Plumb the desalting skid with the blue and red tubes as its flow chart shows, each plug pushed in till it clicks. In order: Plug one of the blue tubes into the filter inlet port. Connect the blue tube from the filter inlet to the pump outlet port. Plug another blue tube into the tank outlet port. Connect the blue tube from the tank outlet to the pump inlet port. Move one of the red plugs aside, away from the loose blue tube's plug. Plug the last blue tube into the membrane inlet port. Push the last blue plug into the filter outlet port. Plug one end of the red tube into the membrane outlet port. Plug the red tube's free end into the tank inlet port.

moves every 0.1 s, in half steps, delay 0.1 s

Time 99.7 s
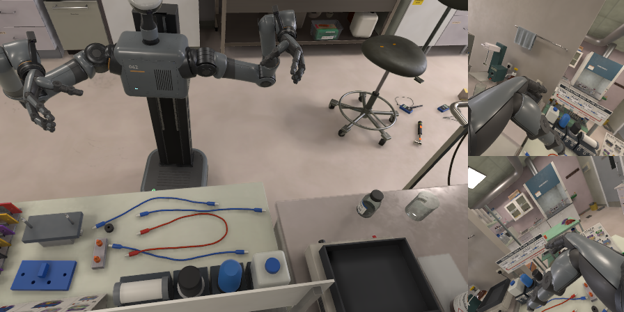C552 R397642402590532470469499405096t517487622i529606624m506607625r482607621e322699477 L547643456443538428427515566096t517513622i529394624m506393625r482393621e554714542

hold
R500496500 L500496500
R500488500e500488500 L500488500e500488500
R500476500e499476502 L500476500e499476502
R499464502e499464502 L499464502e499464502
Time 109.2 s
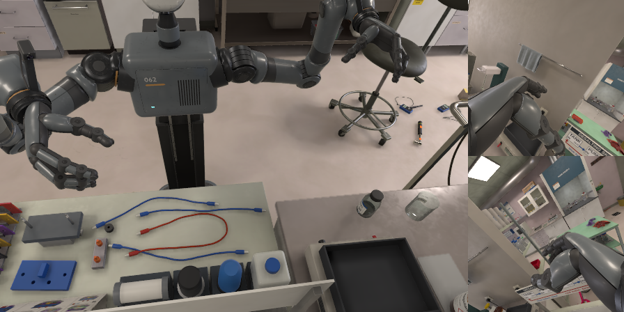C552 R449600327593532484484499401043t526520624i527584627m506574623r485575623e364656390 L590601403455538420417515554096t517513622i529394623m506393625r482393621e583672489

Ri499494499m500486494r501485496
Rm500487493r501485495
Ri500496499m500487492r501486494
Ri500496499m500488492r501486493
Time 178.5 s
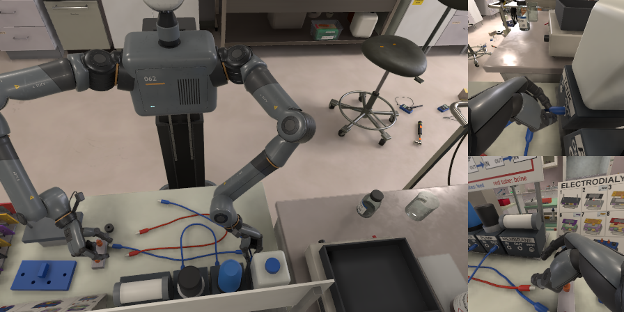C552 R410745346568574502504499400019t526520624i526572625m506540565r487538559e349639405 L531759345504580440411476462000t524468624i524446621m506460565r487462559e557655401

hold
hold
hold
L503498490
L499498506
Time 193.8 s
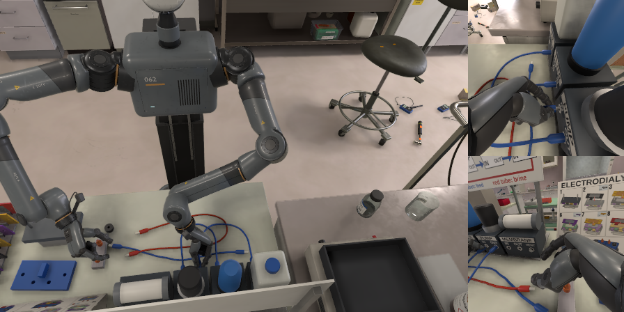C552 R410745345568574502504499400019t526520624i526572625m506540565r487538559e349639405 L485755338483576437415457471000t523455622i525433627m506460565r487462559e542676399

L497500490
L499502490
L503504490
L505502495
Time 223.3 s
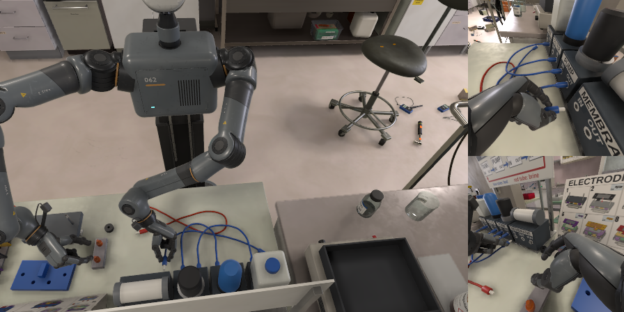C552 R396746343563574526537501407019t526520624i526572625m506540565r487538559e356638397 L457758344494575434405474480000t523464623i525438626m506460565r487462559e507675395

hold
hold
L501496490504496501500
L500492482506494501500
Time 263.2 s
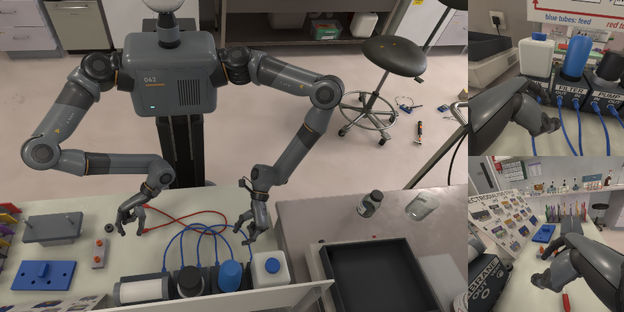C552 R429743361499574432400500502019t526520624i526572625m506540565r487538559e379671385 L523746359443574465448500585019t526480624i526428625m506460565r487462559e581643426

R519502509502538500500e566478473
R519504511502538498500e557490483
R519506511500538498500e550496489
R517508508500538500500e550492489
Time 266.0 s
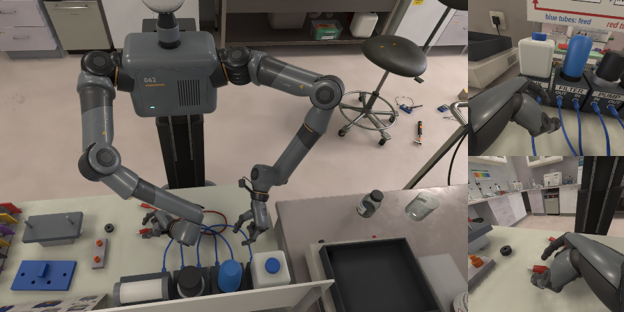C552 R437766373433574488482500598019t526520624i526572625m506540565r487538559e419673379 L523746359443574465448500585019t526480624i526428625m506460565r487462559e581643426

R500506500
hold
hold
hold
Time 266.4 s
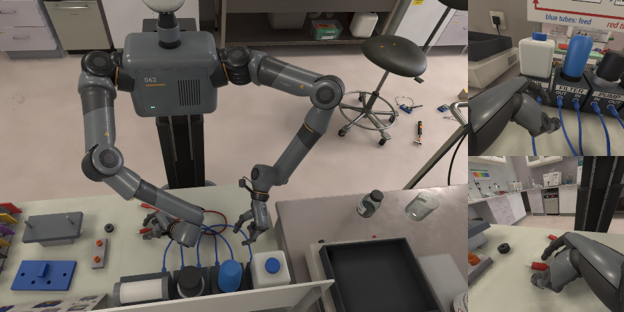C552 R437769374433574488483500598019t526520624i526572625m506540565r487538559e420675380 L523746359442574465448500585019t526480624i526428625m506460565r487462559e581643426

R500502500
R500504500
R500504500
hold
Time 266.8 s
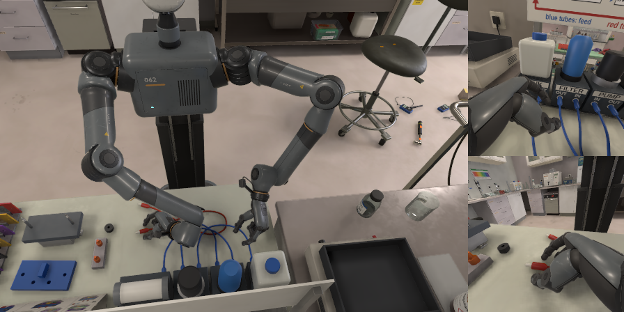C552 R437769374433574488483500598019t526520624i526572625m506540565r487538559e420675380 L523746359442574465448500585019t526480624i526428625m506460565r487462559e581643426

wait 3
Rt499500500
Rt499500499
hold
Rt499500499
hold
Rt500500501
hold
Rt501500501
hold
Rt501499501
Rt500499500
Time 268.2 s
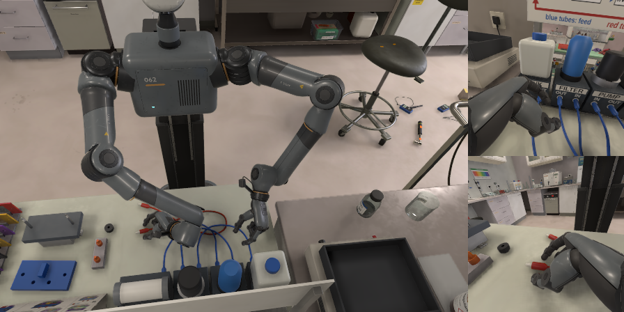C552 R437769374434574488482500598019t526520625i526572625m506540565r487538559e419675380 L523746359442574465448500585019t526480624i526428625m506460565r487462559e581643426

Rt499509500i499494500
Rt498517500i499493501
Rt497518500i499493501
R500504500t496520497i499492500
R500504500500502500500t497525493i499492499
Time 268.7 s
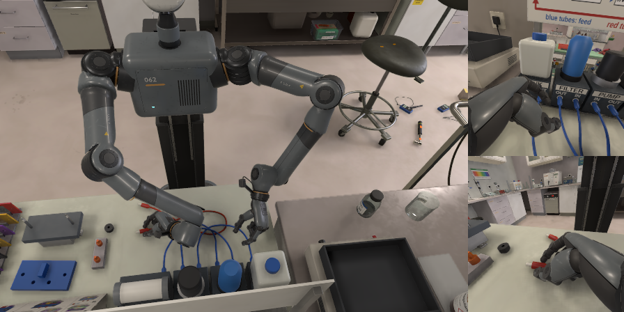C552 R437769374434574488482500598004t526533625i525566626m506540565r487538559e419675380 L523746359442574465448500585019t526480624i526428625m506460565r487462559e581643426

Rt497525491i499490498
Rt497519493i499487497
R500506502500500500500t497510495
Rt496502497
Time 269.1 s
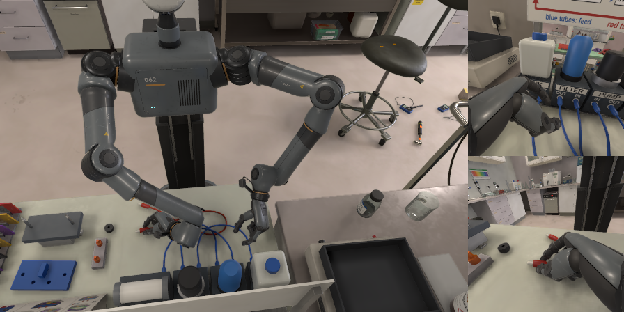C552 R437769373433574488483500599000t524541624i525567627m506540565r487538559e419675380 L523746359442574465448500585019t526480624i526428625m506460565r487462559e581643426

Rt496497499
Rt498498498
Rt499500499
Rt500504499
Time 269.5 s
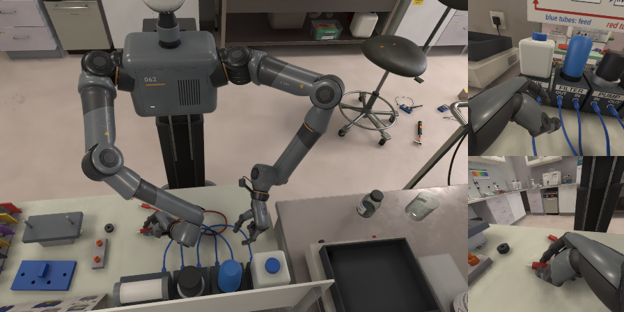C552 R437769374433574488483500599000t524535623i525562626m506540565r487538559e420675380 L523746359442574465448500585019t526480624i526428625m506460565r487462559e581643426

Rt502510499
R496498497t503514498
R494486497t503517497
R495470493498492500500t502518496
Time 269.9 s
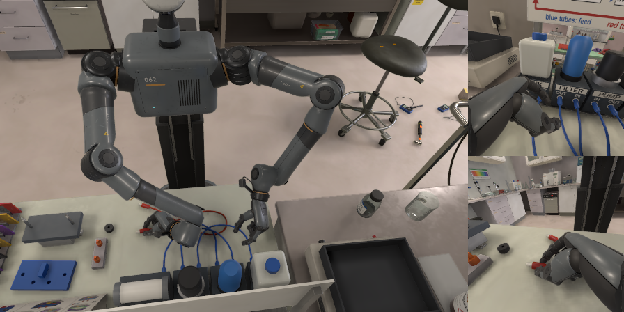C552 R437769374434574488483500599000t525536625i525562626m506540565r487538559e419674380 L523746359442574465448500585019t526480624i526428625m506460565r487462559e581643426

R495458491494482499500t501518495
R495462491492474497500t500516494
R497472494491468495500e496458487
R499482494491466495500
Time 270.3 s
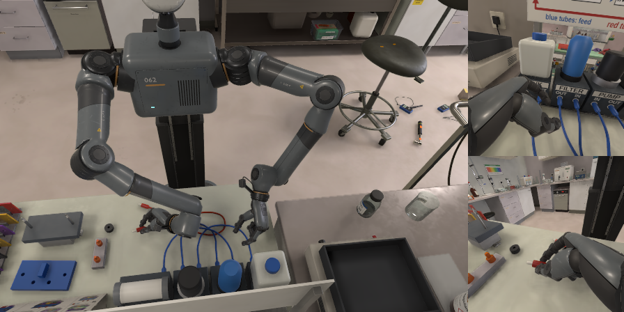C552 R436761371438574475468505595000t525540625i525565627m506540565r487538559e416667377 L523746359442574465448500585019t526480624i526428625m506460565r487462559e581643426

R499488494491464495500
R499490492491464495500
R499490492491464493500
R499492490493464493500
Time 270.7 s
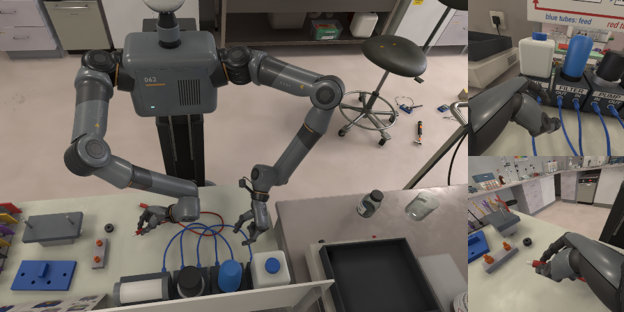C552 R437758369451574454445514582000t525540624i525565627m506540565r487538559e415660375 L523746359442574465448500585019t526480624i526428625m506460565r487462559e581643426

R501494490493466491500
R502496488493466491500
R502496486495464491500
R500496482495464489500e490474497
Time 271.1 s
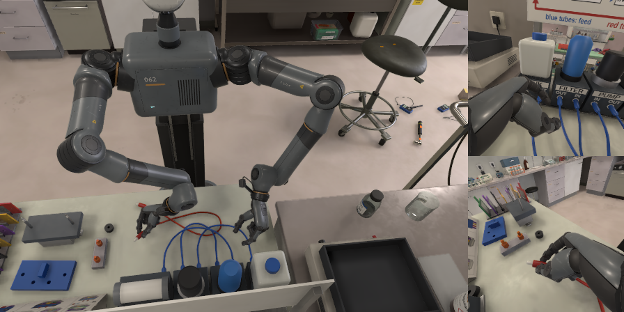C552 R437757366468574441428522566000t525540624i525565627m506540565r487538559e413655374 L523746359442574465448500585019t526480624i526428625m506460565r487462559e581643426

R501498480495466489500e492470497
R503498480495464489500e488476498
R503498480495464489500e484476498
R503500480498464488500
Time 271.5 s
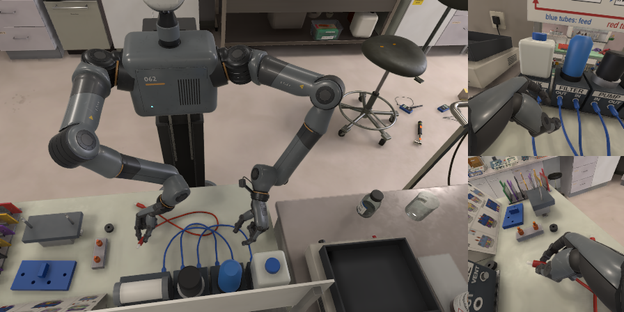C552 R439756361494573432414531541000t525540624i525565627m506540565r487538559e411649374 L523745359442574465448500585019t526480624i526428625m506460565r487462559e581642426

R503500480500464488500
R503498476499466490500e462490501
R503502476499466490500e439508504 Le500500498
R505504466502464488500e432512507
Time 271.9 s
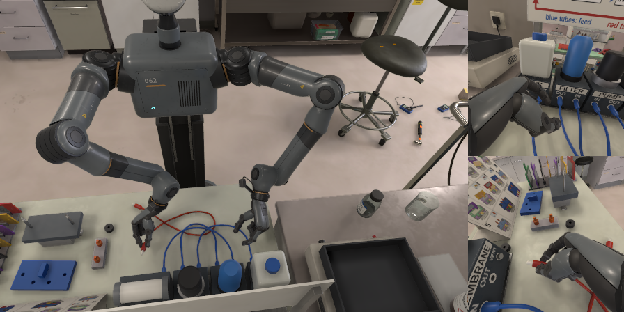C552 R441756356518572433409538517000t525540624i525565627m506540565r487538559e405645374 L523746359442574465448500585019t526480624i526428625m506460565r487462559e581643427

R508506457502466488500e438512510
R513508449501476492500e452520510
R517508446e466532510 Le497496495
R511506461500498498500e479530507
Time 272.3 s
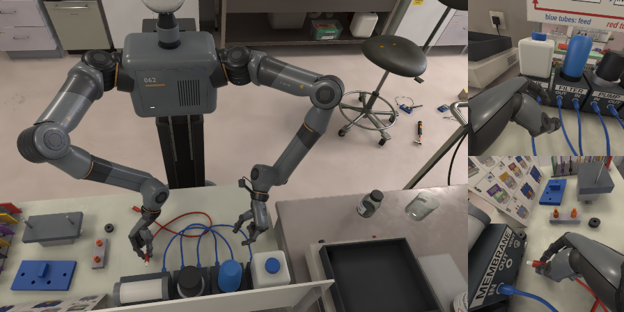C552 R443758346536571439410544498000t525540624i525565627m506540565r487538559e393649375 L523746359443574465448500585019t526480624i526428625m506460565r487462559e581643427

R504502484e492510503
hold
R500500502498500500500
hold
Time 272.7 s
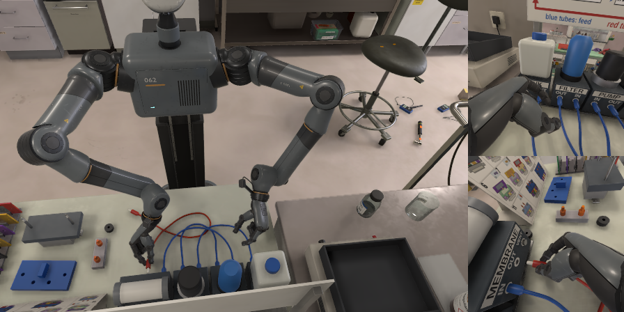C552 R445758343537570439411545498000t525540624i525565627m506540565r487538559e390652376 L523746359442574465448500585019t526480624i526428625m506460565r487462559e581643426

hold
hold
hold
hold
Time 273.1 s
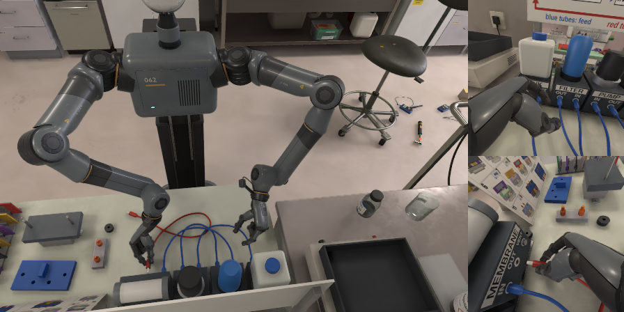C552 R445759343537570439411545498000t525540624i525565627m506540565r487538559e390652376 L523746359442574465448500585019t526480624i526428625m506460565r487462559e581643426

hold
hold
hold
R501496492506498501500
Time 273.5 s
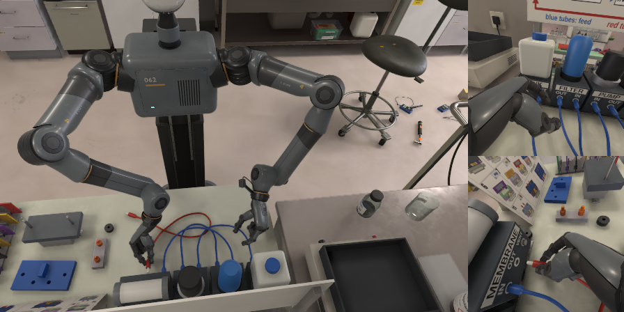C552 R445758343537570439411545498000t525540624i525565627m506540565r487538559e390652376 L523746359442574465448500585019t526480624i526428625m506460565r487462559e581643426

R504490484512498502500
R505488478514498502500
R503490480514498502500
R502492482
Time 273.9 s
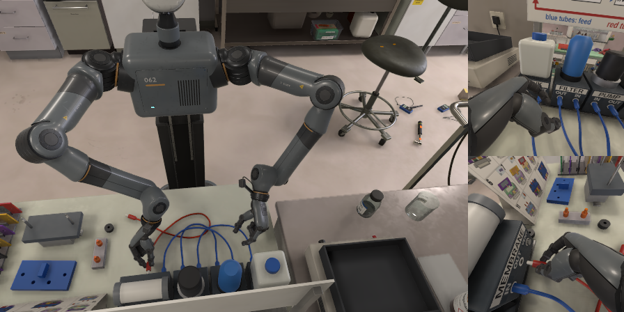C552 R445757340537575445410544500000t525540624i525565627m506540565r487538559e391649376 L523746359442574465448500585019t526480624i526428625m506460565r487462559e581643426

R502496486
R502500488
R501500490
R501500494
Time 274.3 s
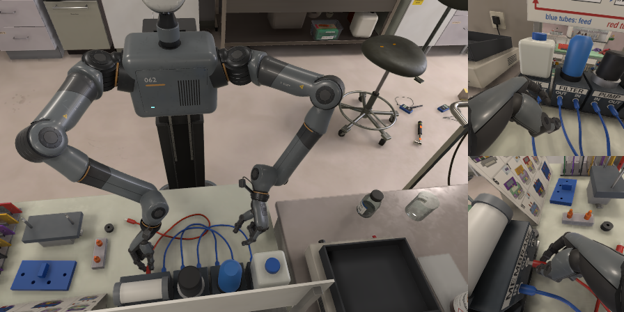C552 R446756336537576447410544501000t525540624i525565627m506540565r487538559e391648376 L523746359442574465448500585019t526480624i526428625m506460565r487462559e581643426

hold
hold
hold
R501500492
